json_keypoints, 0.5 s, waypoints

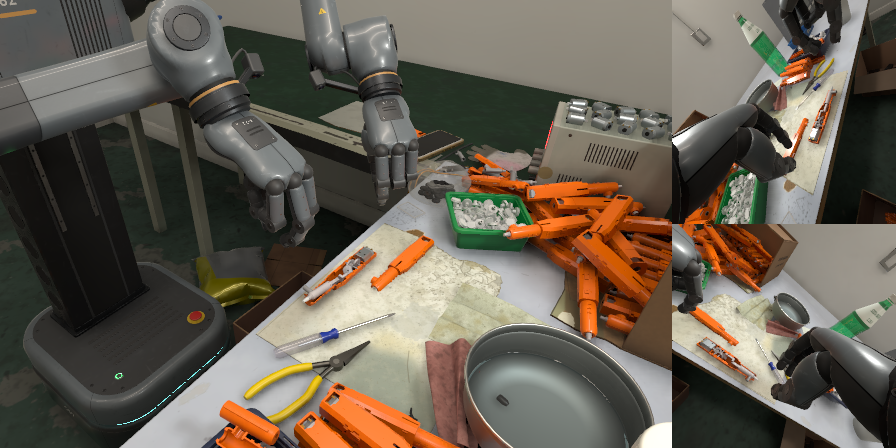R 652 -62 880, 0 -1 -100, 100 -3 0, 22, tips 17 28 123, 25 66 124, 6 66 125, -13 40 67. L 678 141 839, 12 -2 -99, -74 67 -11, 4, tips 17 -32 124, 25 -61 124, 6 -44 75, -13 -40 67. Camera 956 -388 1192, -46 67 -57, 82 58 2
{"right": {"points": [651.8, -61.5, 999.8, 631.4, -61.8, 879.7, 673.1, -62.9, 879.9], "thumb": [16.9, 27.7, 123.5], "index": [25.2, 65.8, 124.5], "middle": [5.6, 65.9, 124.5], "ring": [-13.1, 40.2, 66.5]}, "left": {"points": [663.1, 144.2, 957.9, 668.8, 149.4, 837.5, 686.6, 133.4, 840.1], "thumb": [16.9, -31.7, 123.6], "index": [24.8, -61.0, 124.5], "middle": [5.6, -43.7, 75.0], "ring": [-13.1, -40.3, 66.8]}}

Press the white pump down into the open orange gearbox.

{"right": {"points": [673.9, -30.9, 952.8, 655.0, -30.8, 832.5, 696.8, -32.3, 833.2], "thumb": [17.0, 27.9, 123.6], "index": [25.1, 65.9, 124.5], "middle": [5.6, 66.6, 124.3], "ring": [-13.1, 39.7, 66.7]}, "left": {"points": [662.6, 166.8, 958.6, 672.7, 172.2, 838.5, 683.9, 151.0, 840.9], "thumb": [16.7, -32.4, 123.2], "index": [25.0, -61.1, 124.5], "middle": [5.6, -43.7, 74.5], "ring": [-13.1, -40.3, 66.9]}}
